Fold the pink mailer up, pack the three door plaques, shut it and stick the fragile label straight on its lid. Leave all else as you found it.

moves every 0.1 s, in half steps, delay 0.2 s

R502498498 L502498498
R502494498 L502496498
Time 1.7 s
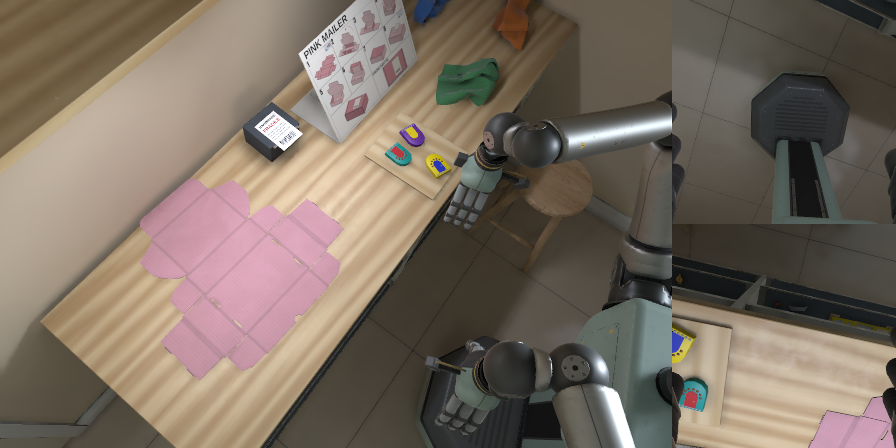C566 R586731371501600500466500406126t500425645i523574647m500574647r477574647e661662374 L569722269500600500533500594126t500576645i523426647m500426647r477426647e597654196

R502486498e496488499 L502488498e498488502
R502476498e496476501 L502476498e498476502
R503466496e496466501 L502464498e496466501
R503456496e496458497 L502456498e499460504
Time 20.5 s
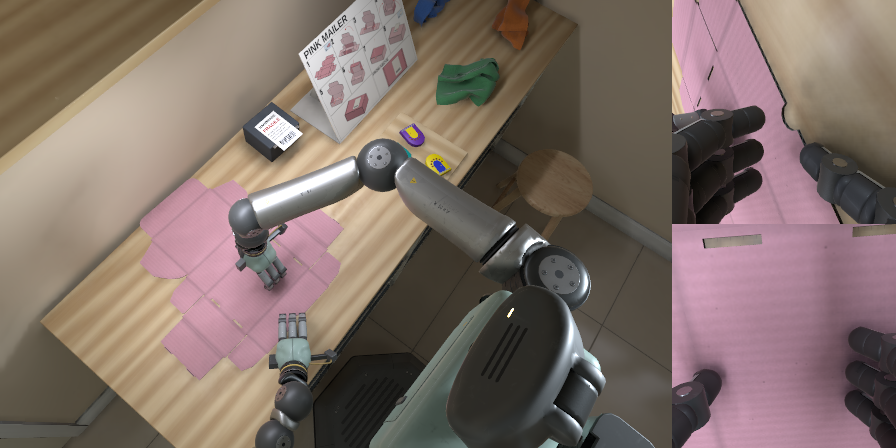C566 R466789345500600497576498436080t500450645i523548645m500547646r477548646e532688363 L487788307494564576505577436022t500519644i523479646m500479646r477479646e465740177

Rm500502501
Ri500500502 Lt500506502
Rm500503501
Ri500500502 L493500507t500506502
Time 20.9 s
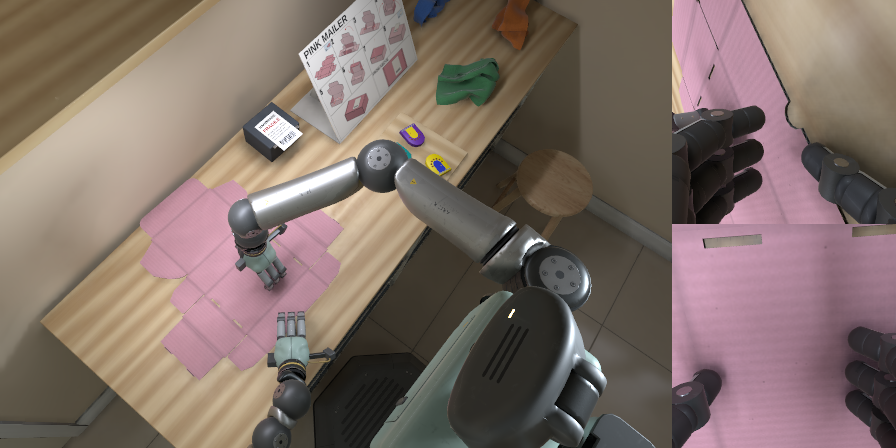C566 R466789345500600497576498436080t500450645i523548646m500547646r477548646e532688362 L487787308495565576505576436024t500521644i523479646m500479646r477479646e464740178

Rt500501500 L493498507
Ri500501502 L493496507t500506502
L493496505
L493494505
Ri500500502m500503500 L493492505
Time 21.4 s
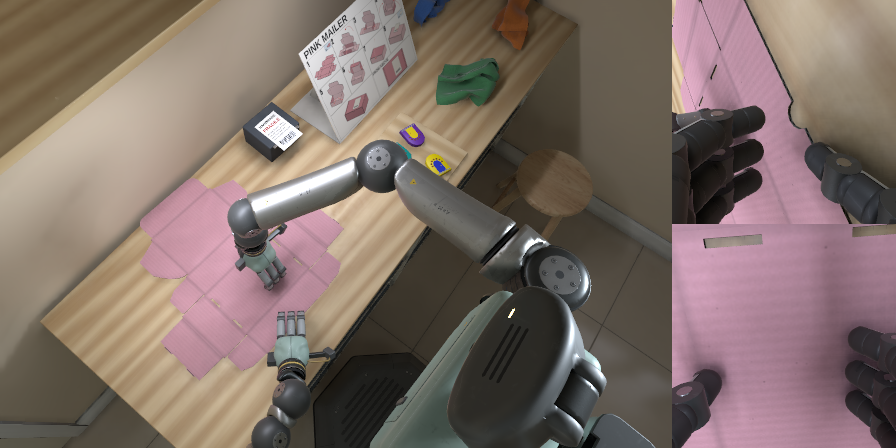C566 R466789345500600497576498436080t500450645i523548646m500547647r477548646e532688362 L487787308495565576506576436026t500523645i523479646m500479646r477479646e464740178

L491490505t500501501
Rm500504500 L491488503t500499500
L493486503t500497499
L493486505t500495499
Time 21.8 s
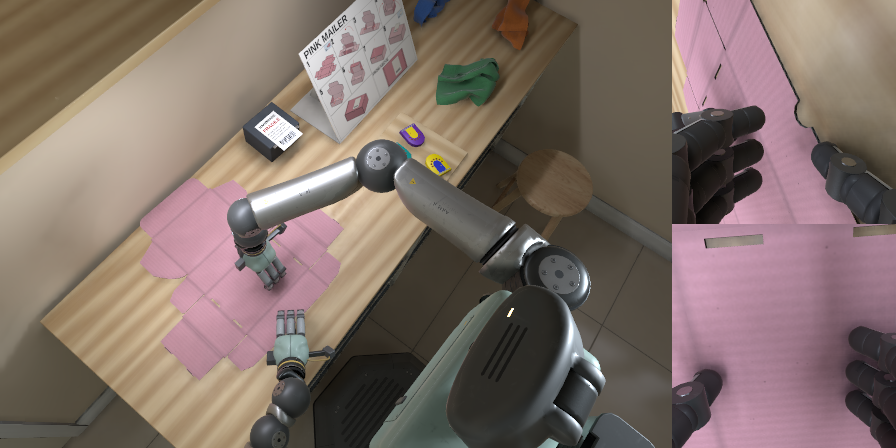C566 R466789345500600497576498435080t500451645i523548646m500548647r477548646e531688362 L487785308495565576506576436031t500528647i523479646m500479646r477479646e463739179

L493484505t500494499
L493482507t500493498
Rm500501500 L491482507t500492498
L490482508t500491498
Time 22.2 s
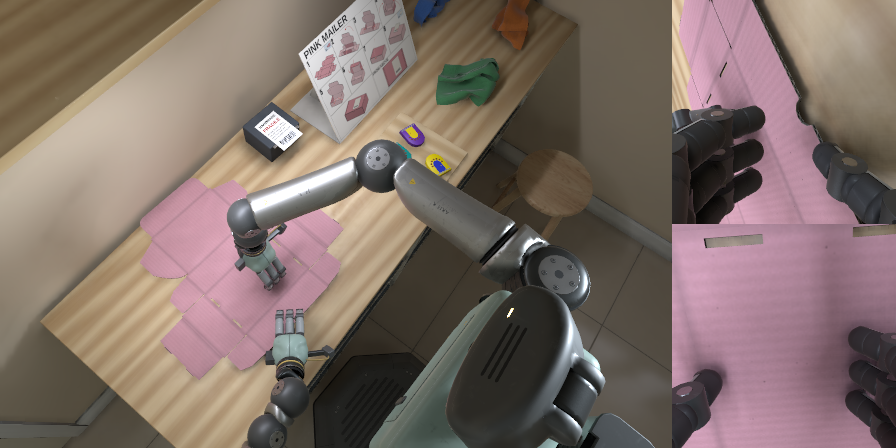C566 R466789345500600497576498435082t500450645i523548646m500550647r477548646e531688362 L486783308495565576506576435031t500528647i523479646m500479646r477479646e462738179

Rm500499500 L490480510t500490497
L494480509t500497499
Rm500498500 L495480507t500501500
L492480509
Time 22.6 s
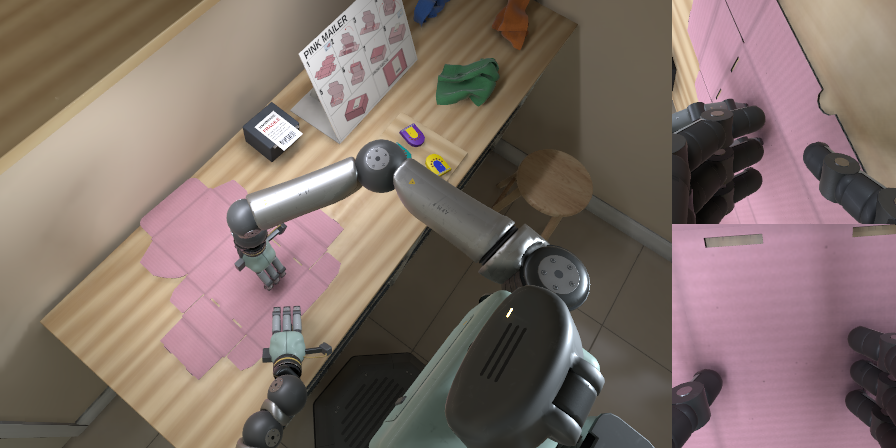C566 R466789345500600497576498435083t500450645i523548646m500550647r477548646e531688362 L485780310494564576506576436024t500521645i523479646m500479646r477479646e460738180

Rm500498500 L488480510t500502501
Ri500501502 L485480514
Rm500498500 L485482516
L485484518
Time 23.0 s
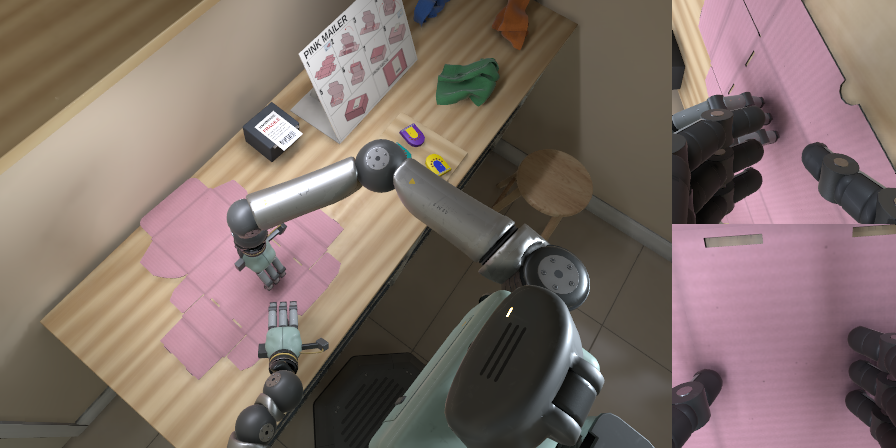C566 R466789345500600497576498435082t500450645i523548646m500549647r477548646e531688362 L482775311494564576505577436024t500521645i523479646m500479646r477479646e458736183

L490492510
Rm500498500 L497496504
Rt500500501i500501503
hold
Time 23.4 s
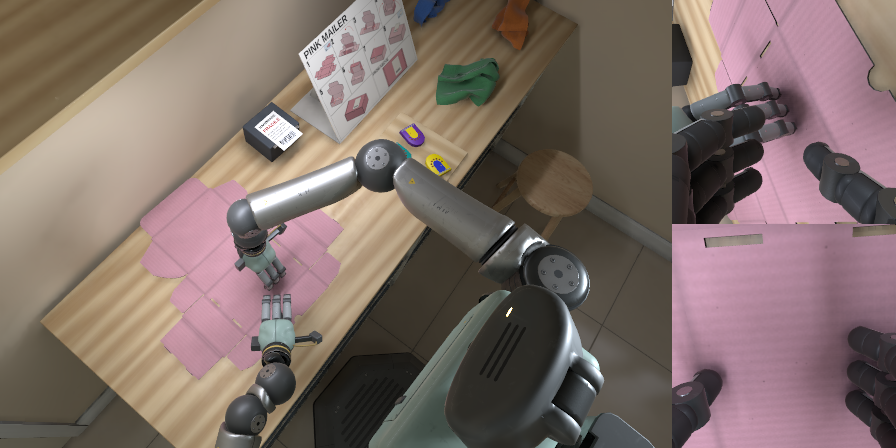C566 R466789345500600497576498435080t500450645i523548646m500548647r477548646e531688362 L479772314494564576505577436025t500522645i523479646m500479646r477479646e455735186

Rm500500501
Rm500501500
L502502502
hold
Rt500500499i500502501
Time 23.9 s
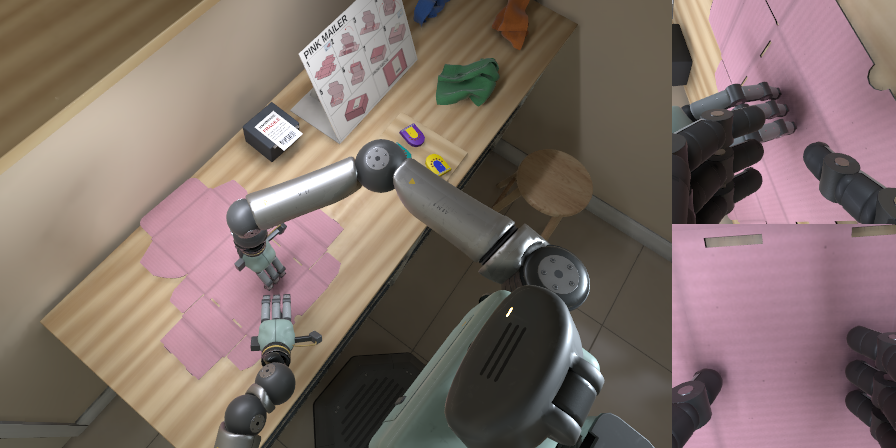C566 R466789345501600497576498435080t500450646i523548647m500548647r477548646e531688362 L479772314494564576505577436025t500522645i523479646m500479646r477479646e455735186

L502500502
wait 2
L521498483
L540496466
L549494462
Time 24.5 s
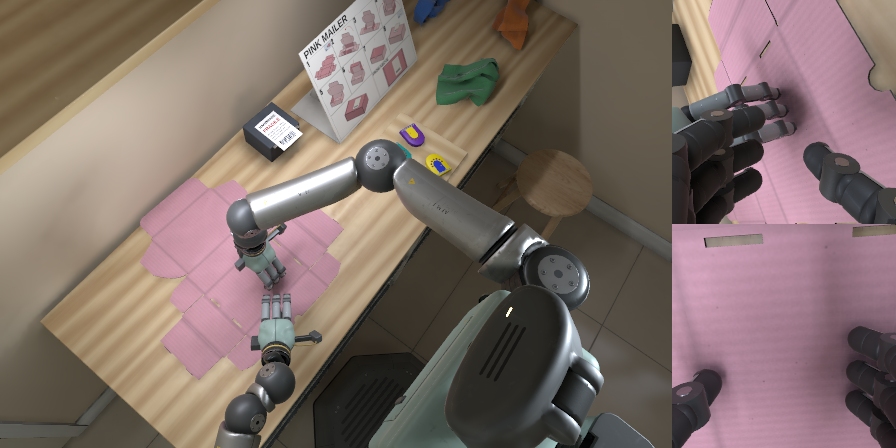C566 R466789345501600497576498435080t500450645i523548646m500548647r477548646e531688362 L480772314494564576505577436025t500522645i523479646m500479646r477479646e455735187

L547494465
L528498478
hold
hold
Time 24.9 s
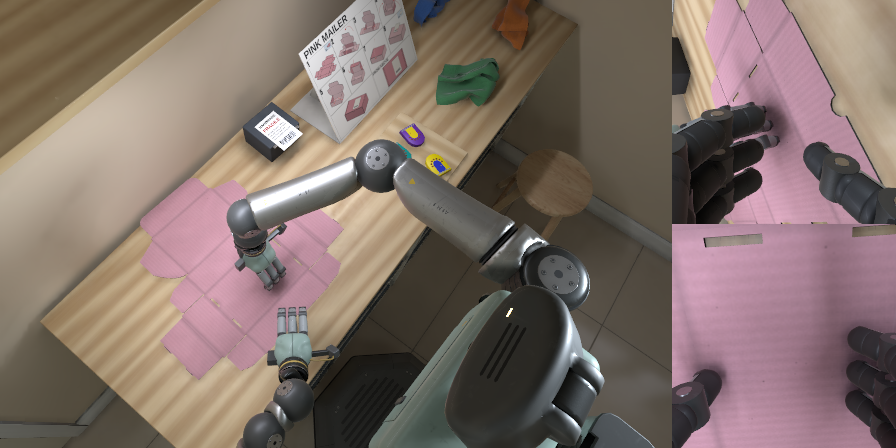C566 R466789345500600497576498435080t500450645i523548646m500548647r477548646e531688362 L489772306494564576505576436025t500522645i523479646m500479646r477479646e459735180

Ri500502502
L502504500
L509530495e515506486
Ri500502502 L514556490
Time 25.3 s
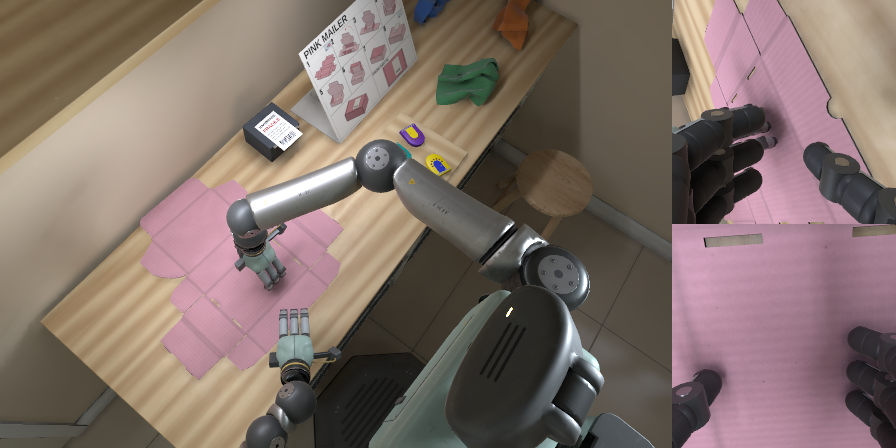C566 R466789345500600497576498435080t500450645i523548646m500548647r477548646e531688362 L489772306494564576505577436025t500522645i523479646m500479646r477479646e459736179

L507558493
L500548500
L497540506
Ri500503502 L495532507
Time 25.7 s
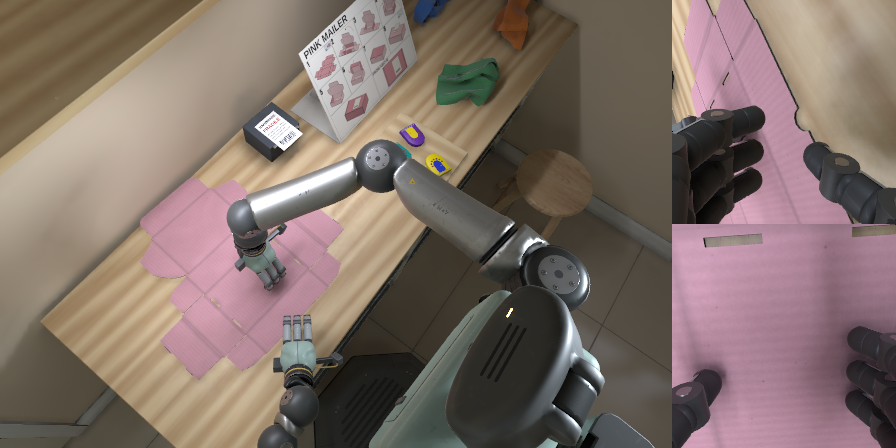C566 R466789345500600497576498435080t500450645i523548646m500548647r477548646e531688362 L491782304494565576505576436025t500522645i523479646m500479646r477479646e464738175

L490520510
L485508514
L483504515t500504501
L483502515t500505501
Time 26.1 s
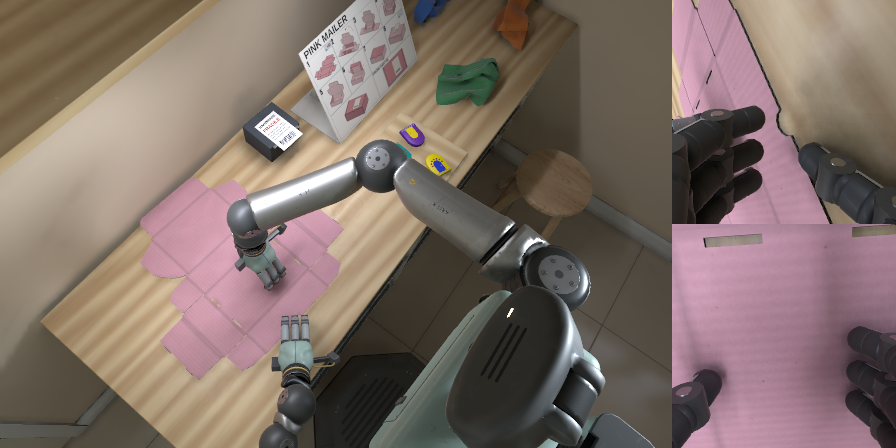C566 R466789345500600497576498435080t500450645i523548646m500548647r477548646e531688362 L489788306494564576505577436021t500518644i523479646m500479646r477479646e466740175

L488502512t500506501
Lt500507502
Lt500507502
hold
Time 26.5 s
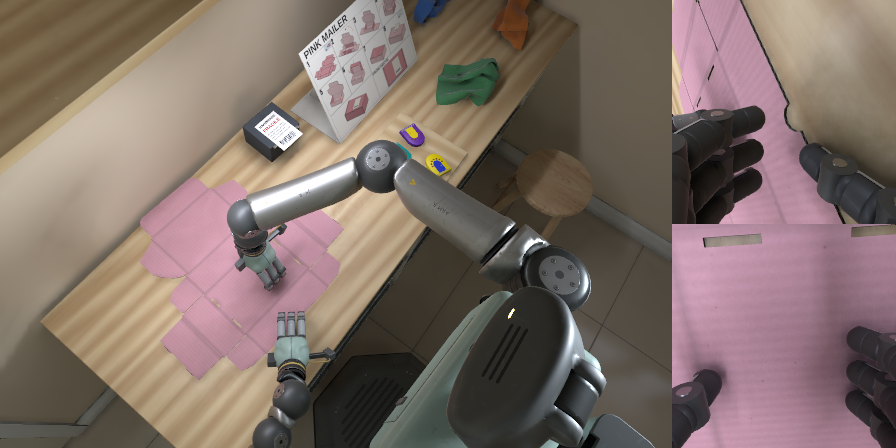C566 R466789345500600497576498436080t500450645i523547647m500548647r477548646e531688362 L487788308495565576505576436022t500519644i523479646m500479646r477479646e465740178

Ri500504501 Lt500507502
L491502507t500508503
L488498508
Ri500504502 L488496508t500508503
Ri500505502 L489496506
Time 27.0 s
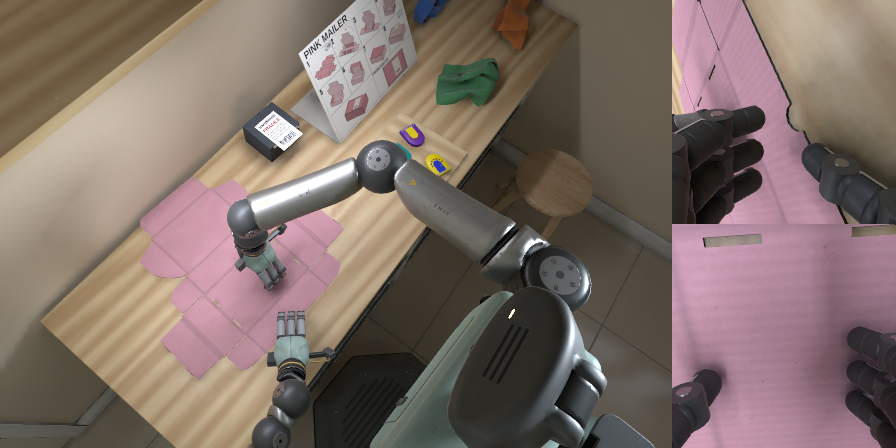C566 R466789345500600497576498435080t500450645i523548646m500548647r477548646e531688362 L487787308495565576506576436024t500521644i523479646m500479646r477479646e465740178

L489496506
L489494504
L489492504t500502501
Rt500500501 L491490505t500500501
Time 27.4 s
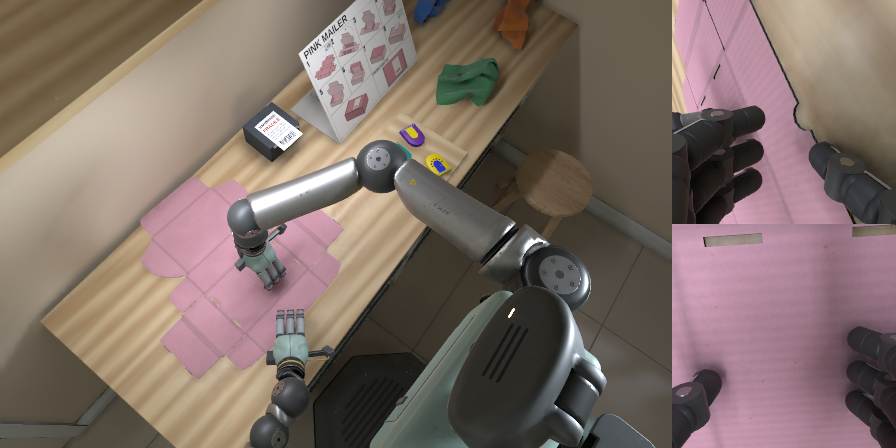C566 R466789345500600497576498435080t500450645i523548646m500548646r477548646e531688362 L487786309495565576506576436029t500526646i523479646m500479646r477479646e464740178

L491488505t500498499
L491486505t500495499
Ri500505502 L491486505t500493498
Rt500501500 L491484505t500492498
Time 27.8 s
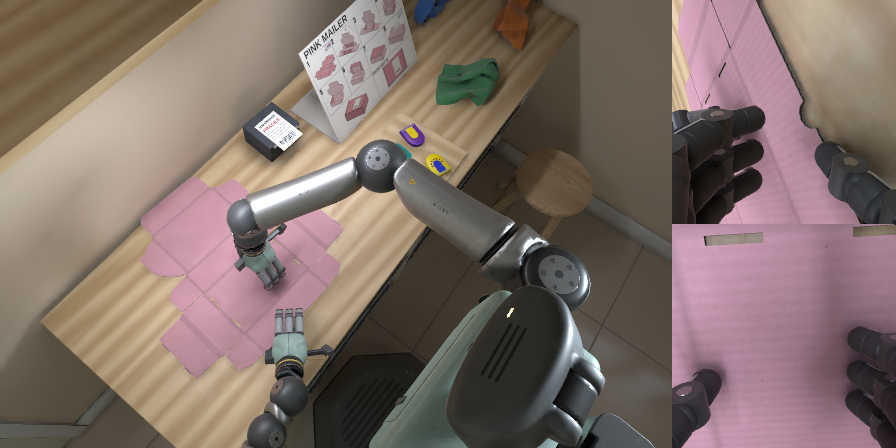C566 R466789345500600498576498435081t500450645i523548646m500548646r477548646e531688362 L486784309495565576506576436032t500529647i523479646m500479646r477479646e463740179

L491482507t500491498
Ri500506502 L490480508t500491497
L488480510t500490497
L488478512t500489497
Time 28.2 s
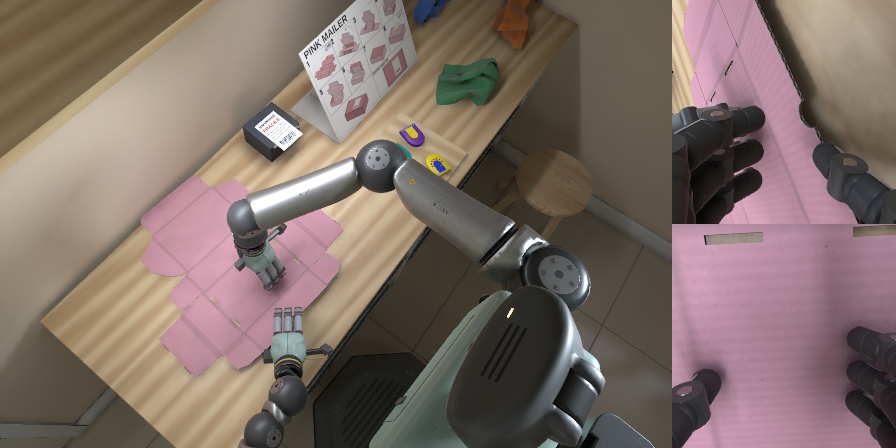C566 R466789345500600498576498435081t500450645i523547646m500548647r477548646e531688362 L486782309495565576506576435031t500528646i523479646m500479646r477479646e462739179

L492480509t500498500
Rt500501499 L492480509t500502501
L490480510
L487480514
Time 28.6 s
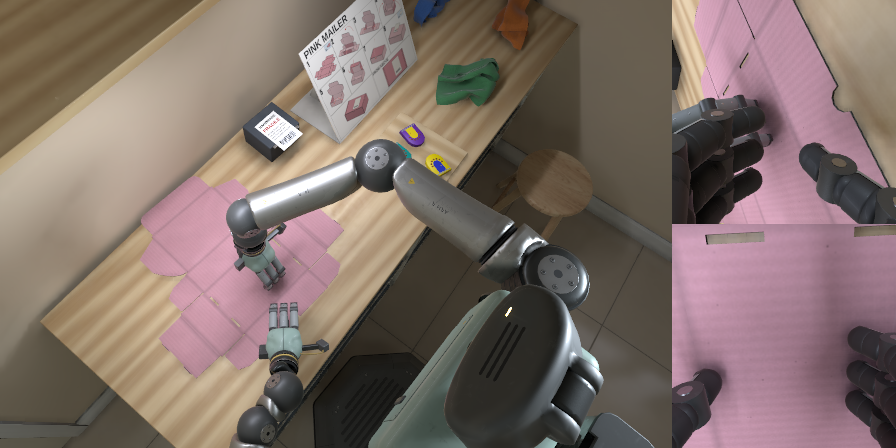C566 R466789345500600497576498435080t500450645i523548647m500548646r477548646e531688362 L483777311494564576505577436022t500519644i523479646m500479646r477479646e460737181

Ri500506501 L485482516
L485484516
Rt500499500 L490490510
hold
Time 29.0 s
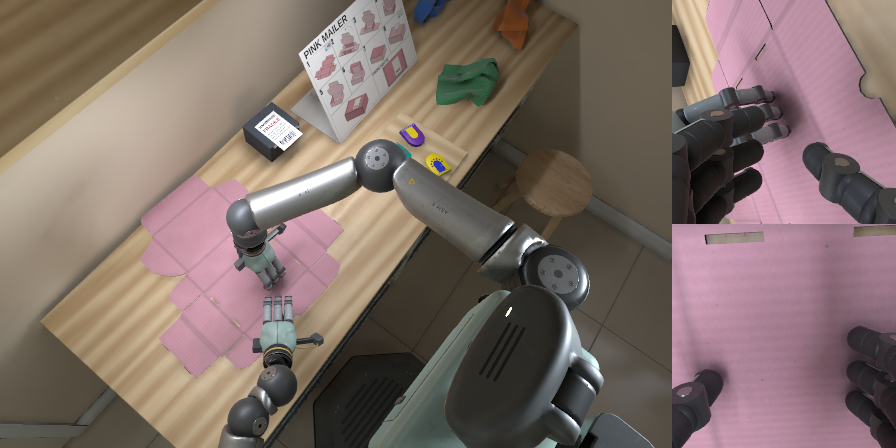C566 R466789345500600497576498435079t500451644i523548647m500548646r477548646e531688362 L480773314494564576505577436024t500521645i523479646m500479646r477479646e457736185

Rt500499501i500507502
hold
L505500497
Ri500507501 L521498483
Rt500499500 L540496468
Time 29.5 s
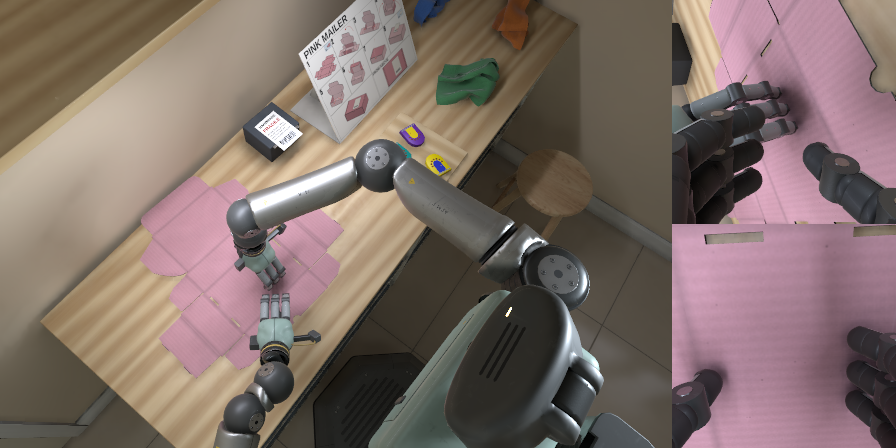C566 R466789345500600497576498435080t500451645i523547647m500548646r477548646e531688362 L479772315494564576505577436025t500521645i523479646m500479646r477479646e456736187

Ri500507501 L549494462
L547496463
L528498478
Ri500508501
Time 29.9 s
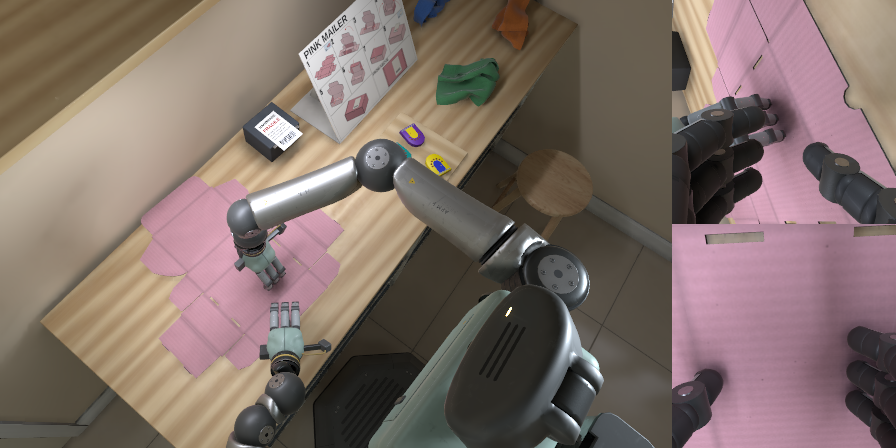C566 R466789345500600498576499435080t500451645i523548646m500548646r477548646e532688362 L486772309494564576505577436025t500521645i523479646m500479646r477479646e458736181

hold
hold
Rt500498500 L509530493500502500500e515504482
L514560488500504500500e530512469
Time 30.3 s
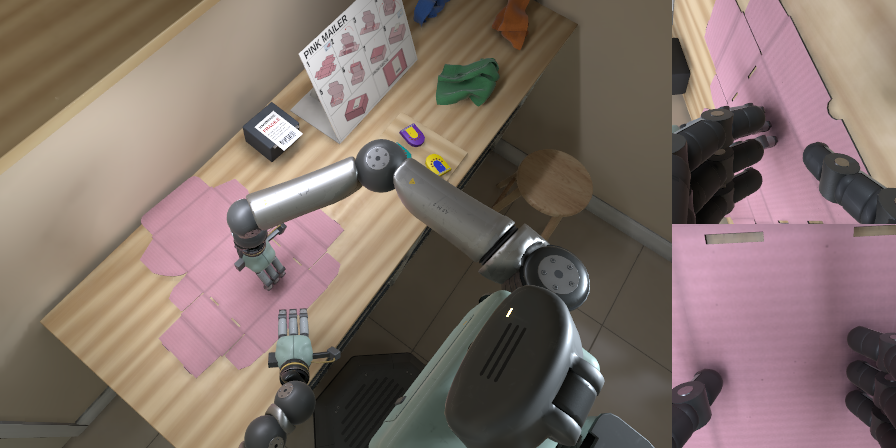C566 R466789345500600498576499435080t500451645i523548646m500548646r477548646e532688362 L489771306494564576505577436025t500521645i523479646m500479646r477479646e460736179

Rt500499500 L508562491e531516475
Rt500501500 L500550500e522516490
L497540506e514512498
L497534508e510510502
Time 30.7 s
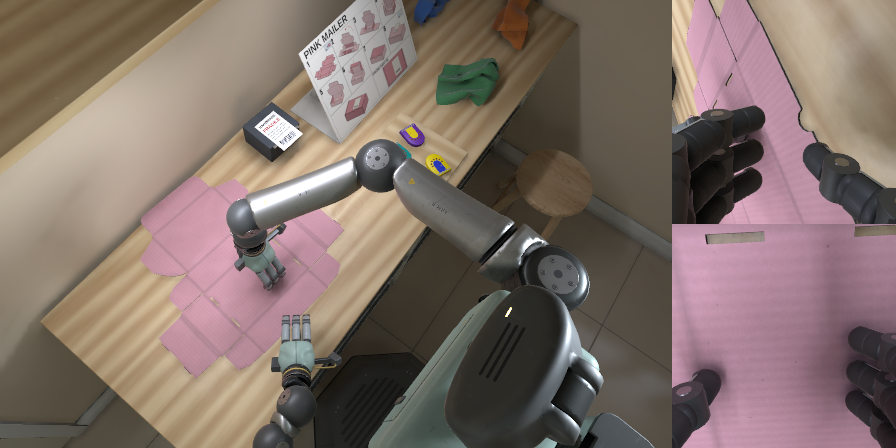C566 R466789345500600498576498435081t500450645i523548646m500548646r477548646e531688362 L490781304496565576504576436025t500522645i523479646m500479646r477479646e464738175

L490518510e501506506
L485508514e494504511
L483504517t500504501e491504515
L483504515t500505501e491502515
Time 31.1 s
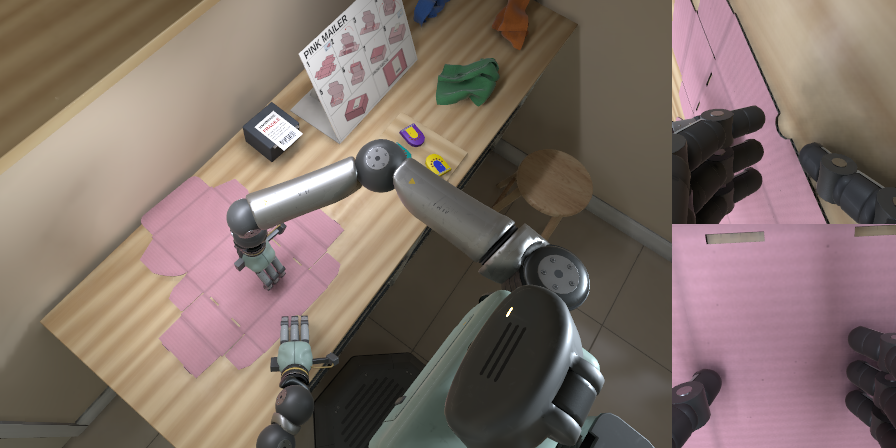C566 R466789345500600497576498435081t500450645i523548646m500548646r477548646e531688362 L489788306496564577504577436022t500519644i523479646m500479646r477479646e467740175

L488502510t500506502e494502509
Lt500507502e497502506
Ri500508502 Lt500508503
hold
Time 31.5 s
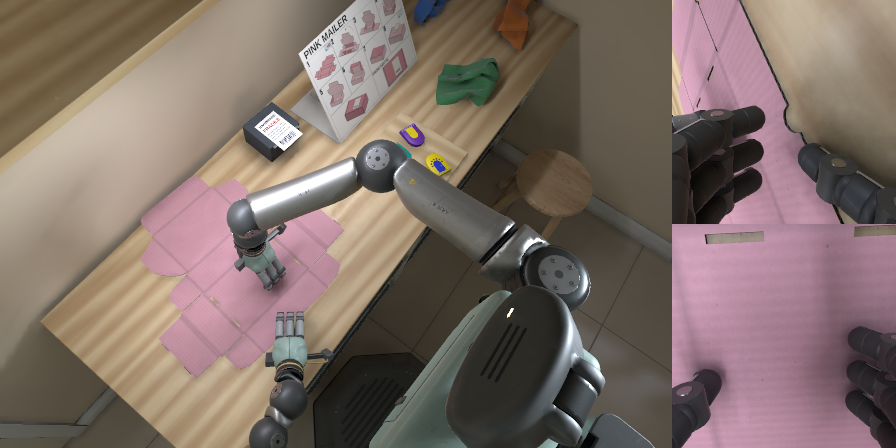C566 R466789345500600498576498436081t500450645i523548646m500548646r477548646e531688362 L487788308496564576504576436022t500519643i523479646m500479646r477479646e465740177

Ri500509502 L493504505t500508503
L491502507t500508503
L488500510t500508503
Ri500510501 L488498510t500508503
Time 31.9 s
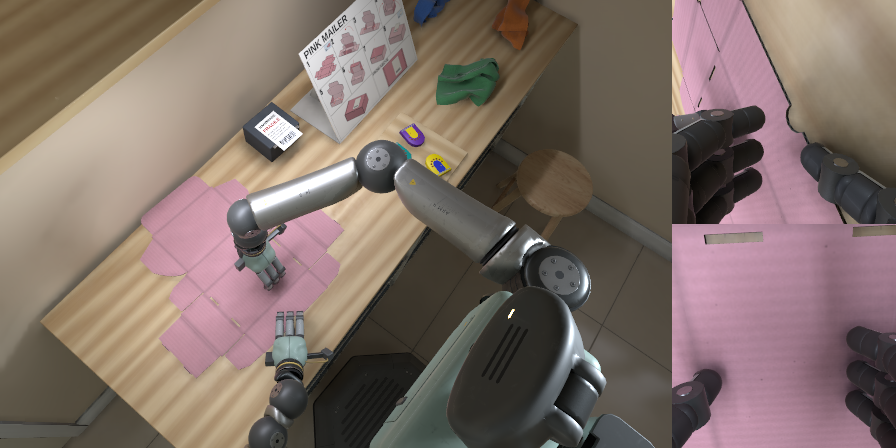C566 R466789345500600497576498435080t500450645i523547647m500548646r477548646e531688362 L486787308496564576504576436023t500520644i523479646m500479646r477479646e465740177

L488498508
L488496508t500506502
L489494506
L489492506t500504501
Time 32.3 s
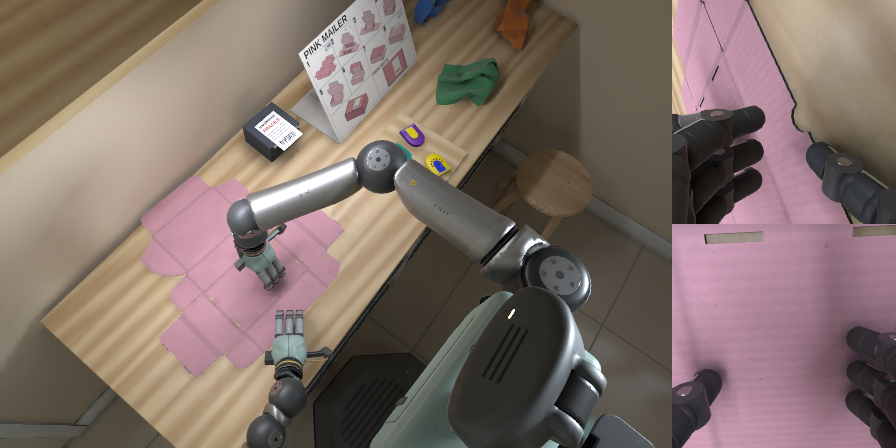C566 R466789345500600497576498435080t500450645i523547647m500548646r477548646e531688362 L486786309497565576505576435027t500524646i523479646m500479646r477479646e464740178

Ri500510500 L489490504t500501500
Ri500511500 L489488504t500499499
L491488505t500496499
L493486505t500494498
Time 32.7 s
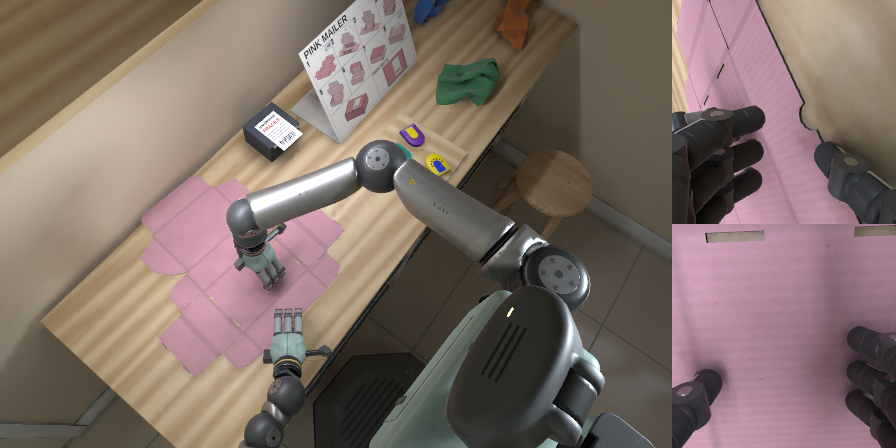C566 R466789345500600497576498435080t500451645i523548647m500548646r477548646e531688362 L486785309496565576505576435033t500530647i523479646m500479646r477479646e463740179

L491484507t500492498
L491482507t500491498
L488480508t500490498
Ri500508501 L495484507t500495499
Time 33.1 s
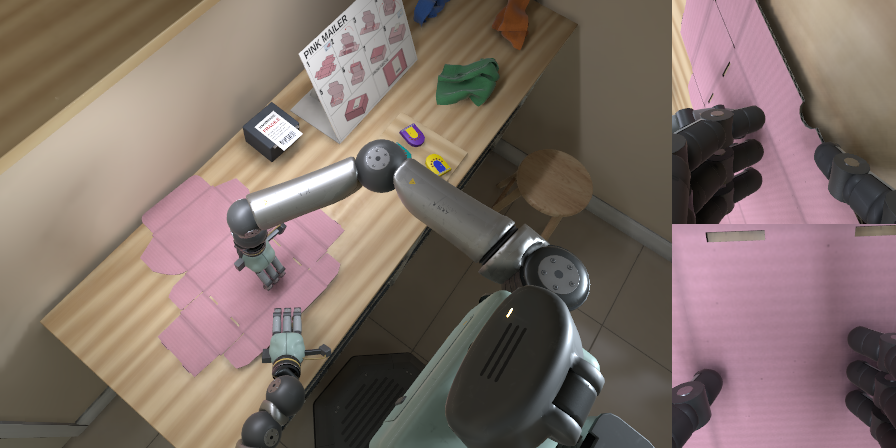C566 R466789345500600498576499435080t500450645i523550646m500548646r477548646e531688362 L485782309496565576505576435031t500528646i523479646m500479646r477479646e462739179

Ri500507501 L497482508t500499500
L495480507
Ri500506501 L492480509500500502500
Rt500499499 L490480510
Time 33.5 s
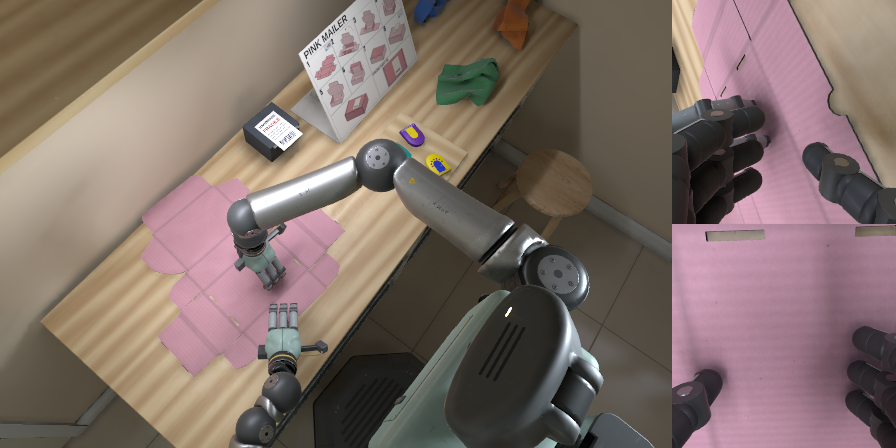C566 R466789345500600498576499435080t500451645i523551646m500548646r477548646e532688362 L483778311496564577504577436024t500521645i523479646m500479646r477479646e460738181

Ri500505501 L487480514
Ri500505502 L483482515
Rt500500501 L485486516
Rt500500501i500504502 L492492511
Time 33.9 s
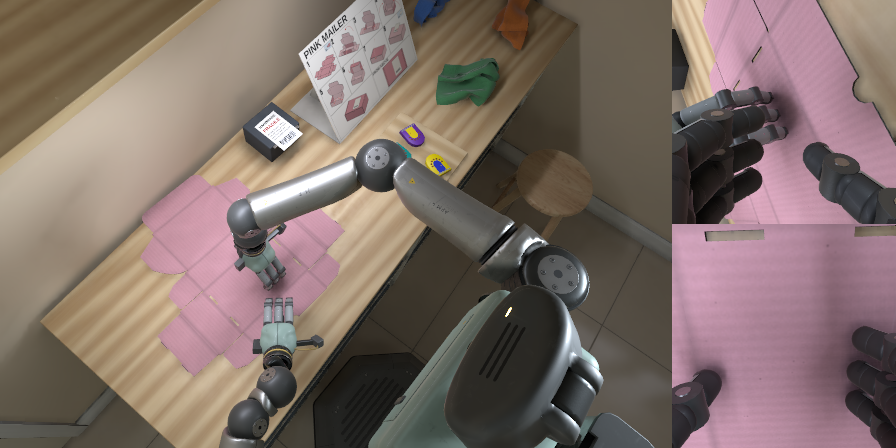C566 R466789345500600497576498435081t500450644i523550646m500548646r477548646e532688362 L480774313495564577504577436025t500522645i523479646m500479646r477479646e458737184

L499496504
Ri500504501
Rt500501500i500503501
L504500499
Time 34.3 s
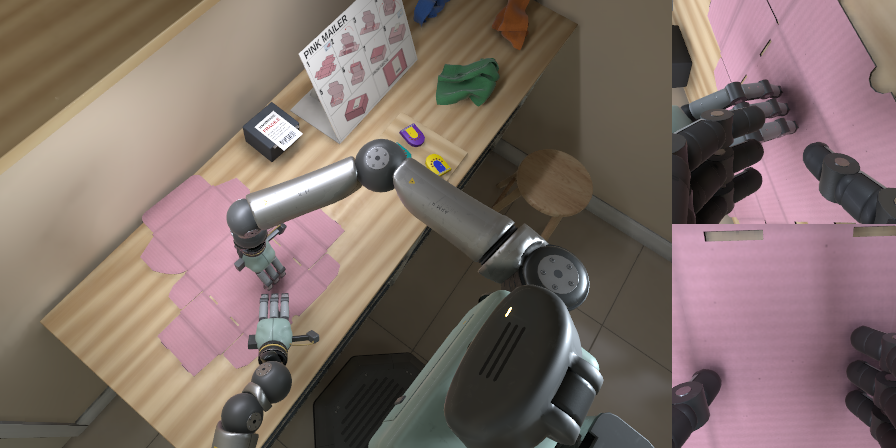C566 R466789345500600498576498435081t500450645i523550647m500548646r477548646e532688362 L478772315495564576504577436025t500522645i523479646m500479646r477479646e456736186

Ri500503502 L521498483
L540496466
Ri500502502 L550494458
Rt500501500 L547494461
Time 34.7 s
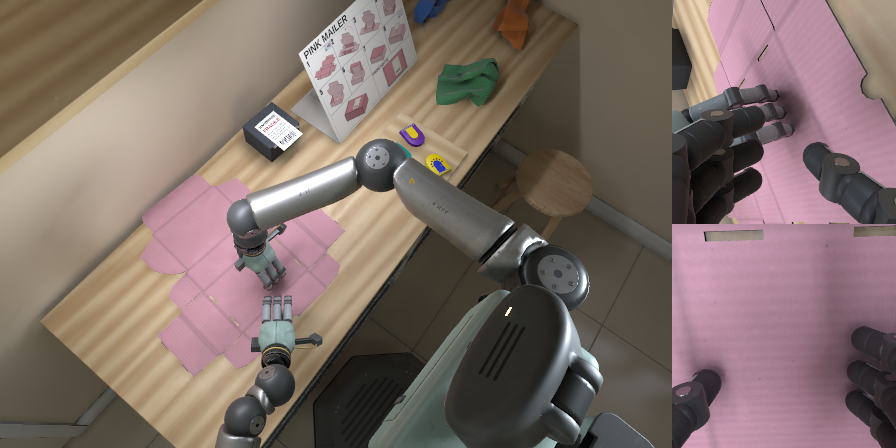C566 R466789345500600498576498435081t500450645i523550646m500548646r477548646e532688362 L481772313495564576504577436025t500522645i523479646m500479646r477479646e456736185

Ri500502502 L530496479
Ri500502502 L511500494
hold
Rt500502500i500501501
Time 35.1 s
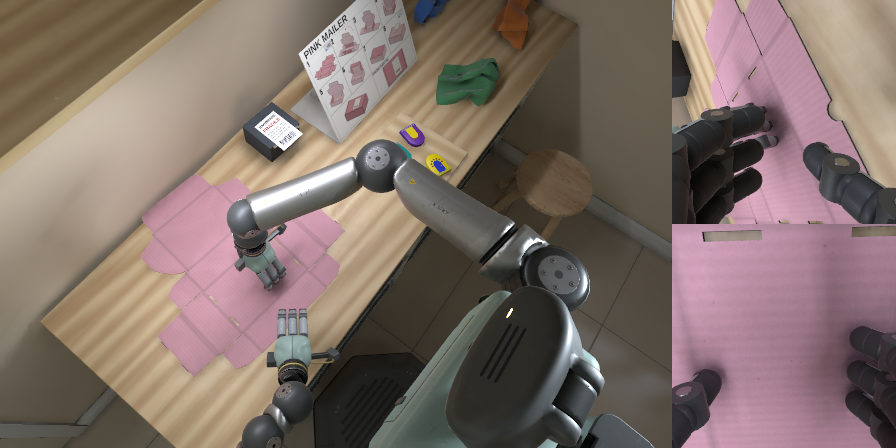C566 R466789345500600497576498435081t500450645i523549647m500548646r477548646e532688362 L489771306495564576504577436025t500522645i523479646m500479646r477479646e460736179

L502500502498500498500
L503508505492500488500
L503518507483502479500
Ri500500502 L499524506478502476500
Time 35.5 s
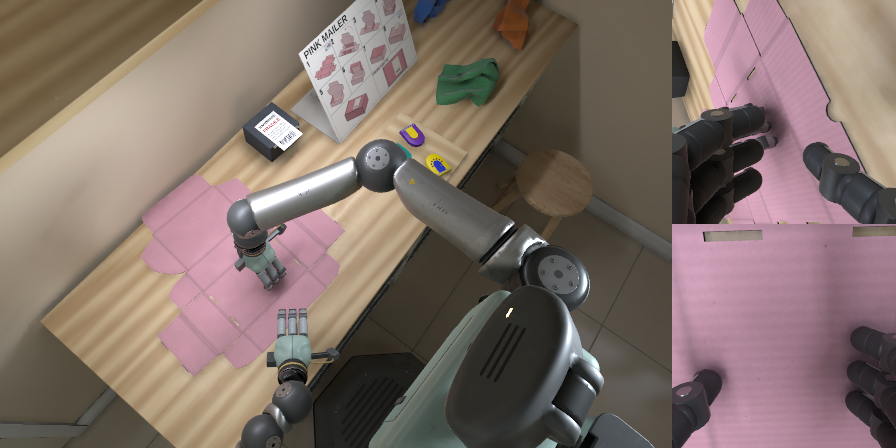C566 R466789345500600498576499435080t500450645i523549646m500548646r477548646e532688362 L489772306496565576505576435025t500522645i523479646m500479646r477479646e459736179

L497526506474500475500
L499524506474500475500
L499524506476500474500
Ri500499502 L499524504476502474500
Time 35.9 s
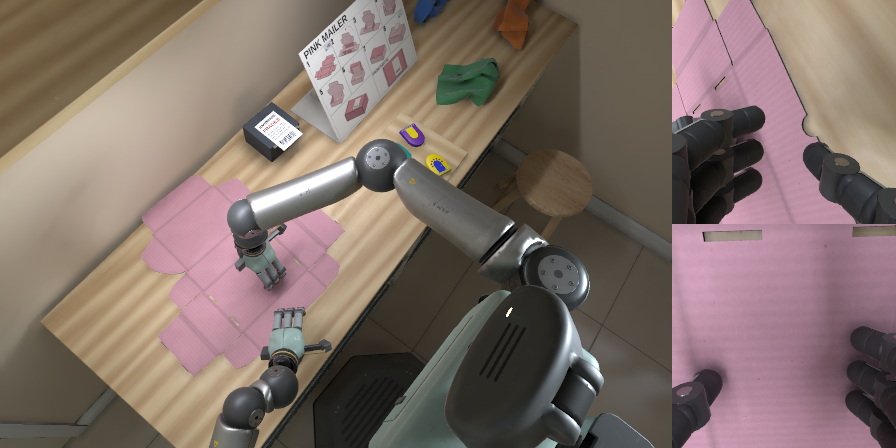C566 R466789345500600498576498435080t500451645i523549646m500548646r477548646e532688362 L489777307509576565517563424025t500522645i523479646m500479646r477479646e453734190

L499526504476502476500
L499530508483500483500
L496534510490500490500
Rt500501500i500498502 L497534508495500495500
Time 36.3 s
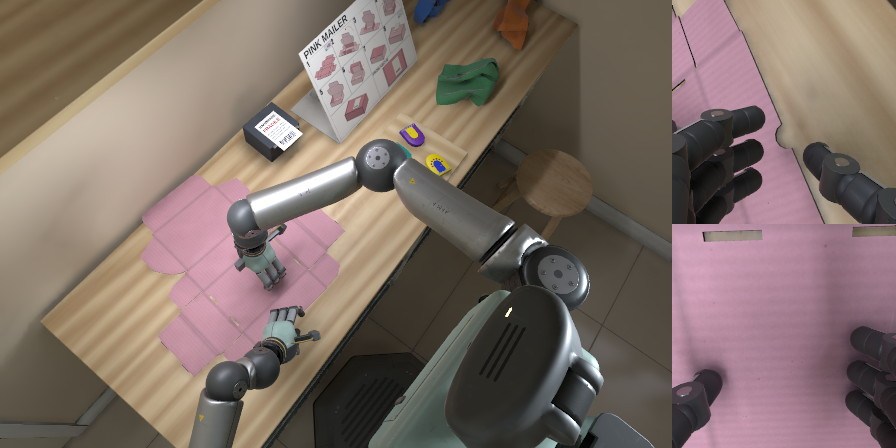C566 R466789345500600498576498435080t500451645i523549646m500548646r477548646e532688362 L489783308525582551527545415025t500522645i523479646m500479646r477479646e449733200

L495528507
L490516510t500501500
Rt500500501 L485512516
L480510519t500506502
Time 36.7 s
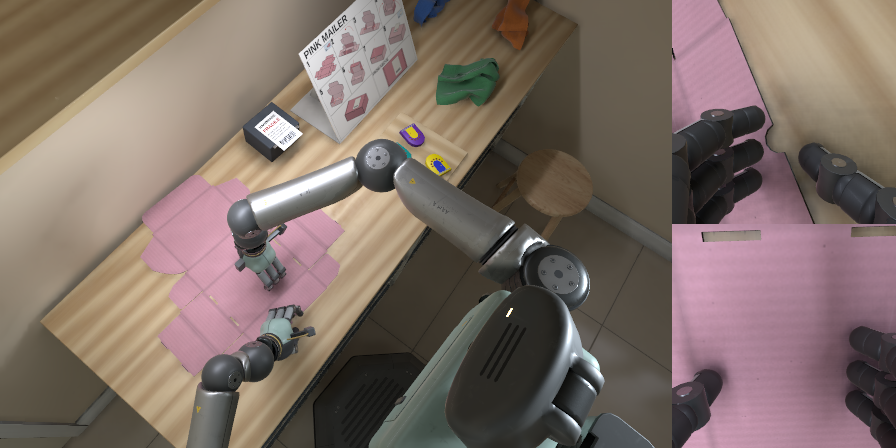C566 R466789344500600498576498435080t500451645i523548646m500548646r477548646e532688362 L488788309528583549529541413021t500518643i523479646m500479646r477479646e450735203

L481508517t500508503
L486508512t500509503
Lt500510504
Lt500509504
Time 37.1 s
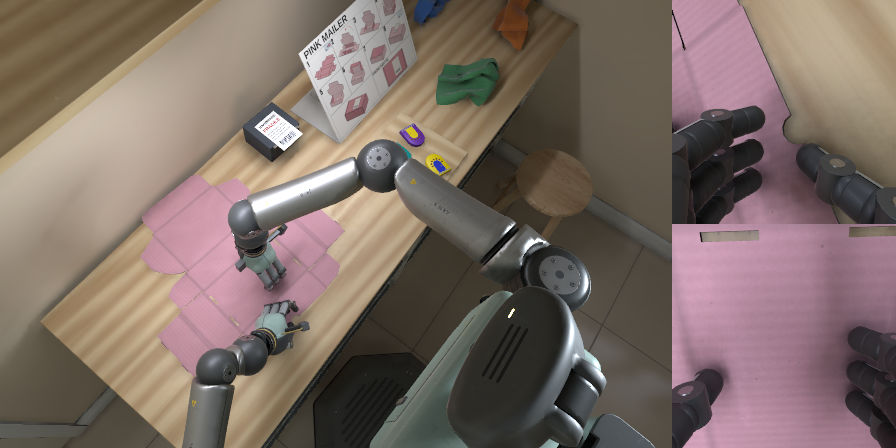C566 R466789344500600498576499435080t500451645i523548646m500548646r477548646e532688362 L485788312528583548529541413021t500518643i523479646m500479646r477479646e450735205

Ri500499503 Lt500510504
L495512503
L495510505505500507500t500510503
Rt500499499i500500502 L493508505512500514500t500510503
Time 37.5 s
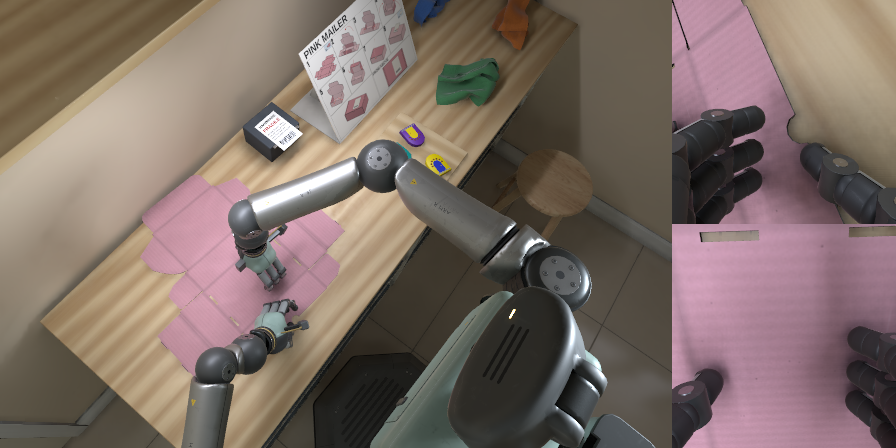C566 R466789344500600498576499435080t500451646i523548647m500548646r477548646e532688362 L485788312528583548529541413023t500520644i523479646m500479646r477479646e449735206

L495508503517500519500t500510503e508502465
L496508501518500523500t500509503
L498508500522500524500
L498506500524498526500
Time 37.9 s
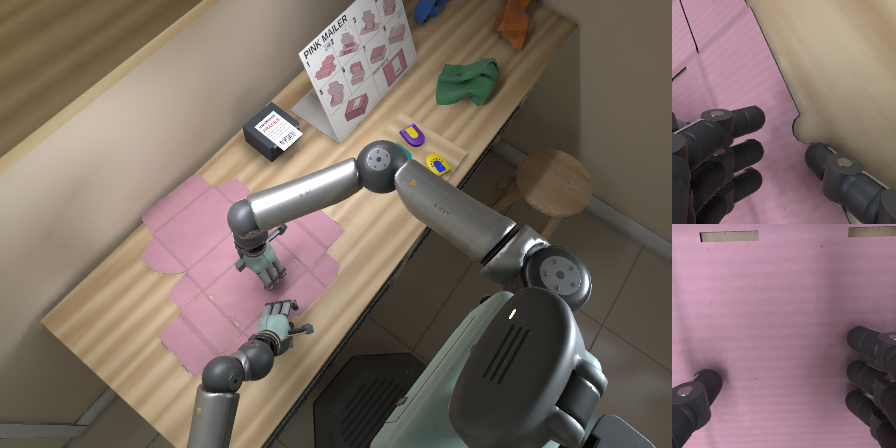C566 R466789344500600497576498435080t500450645i523547647m500548646r477548646e531688362 L485787313521581555524550417026t500523645i523479646m500479646r477479646e450735202

L498506500524498526500t500507503
Ri500501501 L498506502524500526500
L500504502526500527500
L500504502526498527500t500505502
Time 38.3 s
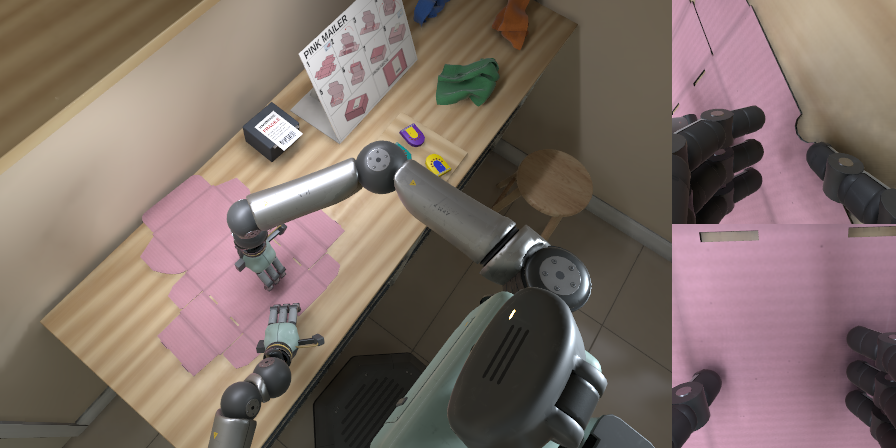C566 R466789344501600497576498435081t500450645i523547647m500548646r477548646e531688362 L486786312507574567514566426027t500524645i523479646m500479646r477479646e454737192

L496506501517498519500
hold
Lt500504501
Lt500503501
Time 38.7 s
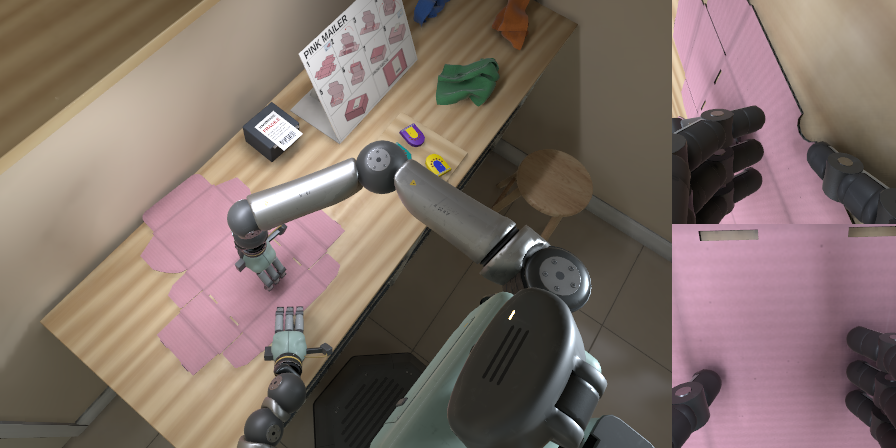C566 R466789344500600498576498435081t500450645i523547646m500548646r477548646e531688362 L486786311497565576504576435027t500524646i523479646m500479646r477479646e462740181

L493504507500498502500
Ri500502501 L500500498492490501500t500502501
Rt500500501i500502502 L508496489484480501500
Rt500500501 L516496480480478499500
